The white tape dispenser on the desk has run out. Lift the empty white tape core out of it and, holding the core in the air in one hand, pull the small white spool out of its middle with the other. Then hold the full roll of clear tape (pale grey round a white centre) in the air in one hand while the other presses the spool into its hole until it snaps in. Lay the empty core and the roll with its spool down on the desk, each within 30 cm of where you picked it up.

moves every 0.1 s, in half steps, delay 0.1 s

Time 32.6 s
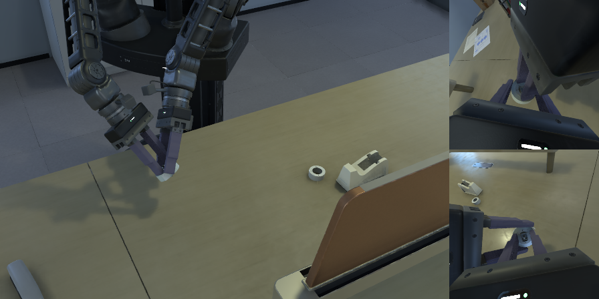C541 R470701469560576475458504410030e414609559 L469703467486570430457559568057e516588549

R510518499
R504508502
R497500506
R494494508
R491488508
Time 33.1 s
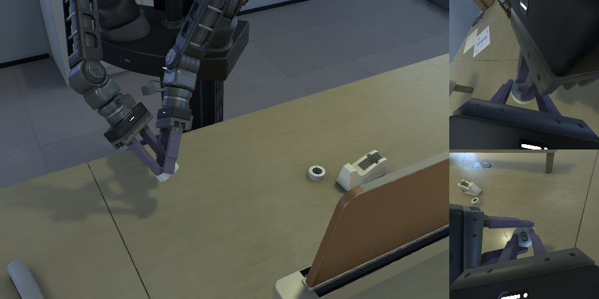C541 R469701469560576474457503410030e413607560 L468703467485570430457559568057e516587549

R493488507
R494490505
hold
hold
hold
R498496504500498500510
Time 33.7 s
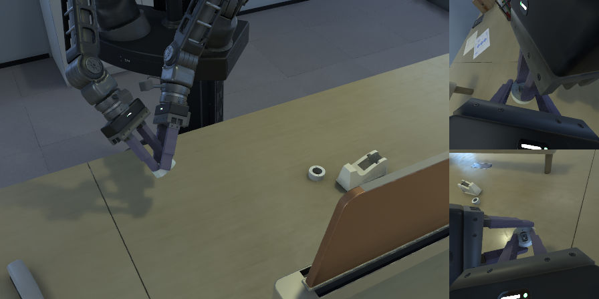C541 R468699470559576473456503410030e412605561 L467701468484570430457559569057e516586551

R498496504500498500507
hold
hold
R497498503
hold
R496494504
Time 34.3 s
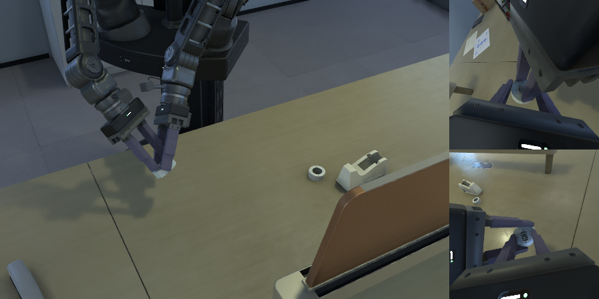C541 R467698470559576474457503410037e412605561 L467701468484570430457559569057e516587550

R493488507
R481480509 L507500499501498501500
R465470516 L521504494504494504500
R453464520500500500540 L542508486505488509500
R444464525500500500540 L569514477508482514500
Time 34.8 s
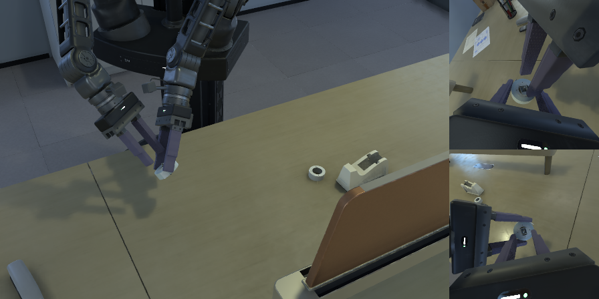C541 R463694472560576474457503410037e410602563 L469702467484571431455557569057e517587550

R447472522500500500540 L585518470512476519500
R461480517501500499537 L592520469512474522500
R478488509 L593520468512474522500
L593522468513474520500
R497498503 L590520468513474520500
